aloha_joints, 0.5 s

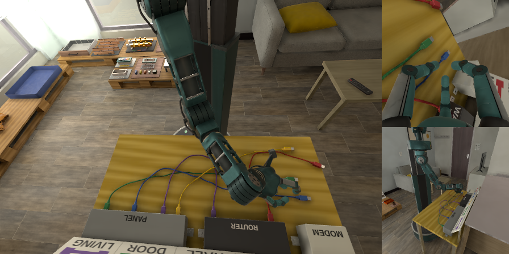R joints -59 24 73 43 -107 -3, 181 496 57, -32 73 -60, 65 63 42, 31, tips 0 -24 153, 20 12 152, -21 12 152. Torso joints 616. Base. Camera 454 368 684, -42 -39 -82, -57 82 -10
[-1.033, 0.413, 1.270, 0.746, -1.866, -0.059, 0.21, 0.000, -0.024, 0.153, 0.020, 0.012, 0.152, -0.021, 0.012, 0.152, 0.616, 0.000, 0.000, 0.000]

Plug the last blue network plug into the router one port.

[-1.052, 0.462, 1.176, 0.740, -1.857, -0.073, 0.21, 0.000, -0.023, 0.152, 0.021, 0.012, 0.152, -0.021, 0.012, 0.152, 0.616, 0.000, 0.000, -0.001]
